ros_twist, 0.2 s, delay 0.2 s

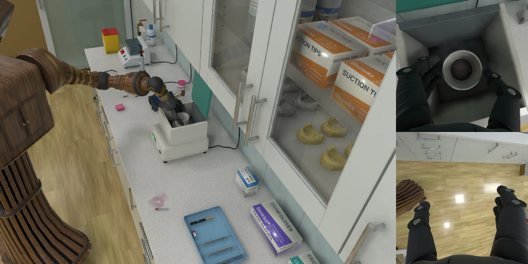R 418 -370 475, 43 3 -90, 68 -67 30, 126, tips 0 -75 145, 23 74 147, 0 74 147, -23 74 147. L 582 559 198, 46 25 -85, 47 -88 0, 86, tips 0 53 145, 23 -51 147, 0 -51 147, -23 -51 146. Camera 1183 -756 1308, -27 72 -64, 92 39 4

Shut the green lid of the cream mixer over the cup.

right_twist: {linear: {x: 0.000, y: 0.000, z: 0.000}, angular: {x: 0.00, y: 0.00, z: 0.00}}
right_gripper: {position: 0.126}
right_thumb: {thumb_x: 0.000, thumb_y: 0.000, thumb_z: 0.000}
right_index: {index_x: 0.000, index_y: 0.000, index_z: 0.000}
right_middle: {middle_x: 0.000, middle_y: 0.000, middle_z: 0.000}
right_ring: {ring_x: 0.000, ring_y: 0.000, ring_z: 0.000}
left_twist: {linear: {x: -0.016, y: 0.019, z: 0.161}, angular: {x: 0.34, y: 0.02, z: -0.38}}
left_gripper: {position: 0.086}
left_thumb: {thumb_x: 0.000, thumb_y: 0.000, thumb_z: 0.000}
left_index: {index_x: 0.000, index_y: 0.000, index_z: 0.000}
left_middle: {middle_x: 0.000, middle_y: 0.000, middle_z: 0.000}
left_ring: {ring_x: 0.000, ring_y: 0.000, ring_z: 0.000}
